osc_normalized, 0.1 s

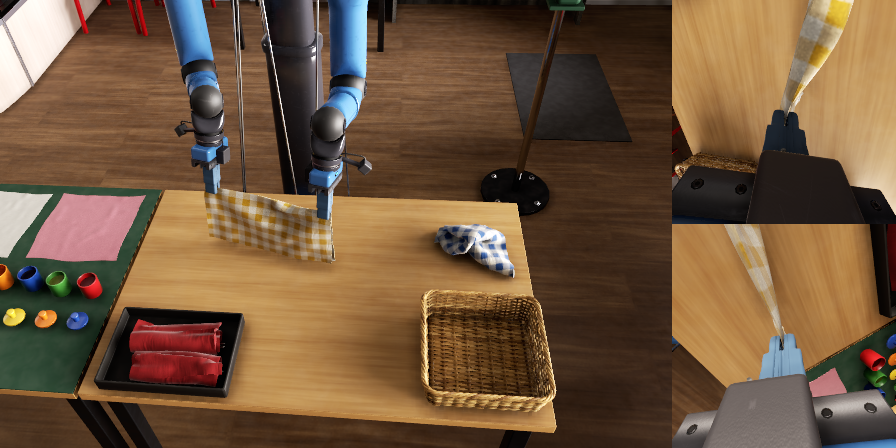R 424 -62 185, 25 -3 -97, 96 -11 25, 3. L 458 233 186, 25 -3 -97, -96 11 -25, 2. Base. Camera 1403 510 1156, -67 -18 -72, -22 97 -3

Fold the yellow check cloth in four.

[0.006, -0.034, 0.007, 0.002, -0.009, -0.062, 0.90, 0.073, -0.038, 0.008, 0.000, -0.020, -0.061, 0.97, 0.000, 0.000, 0.000]
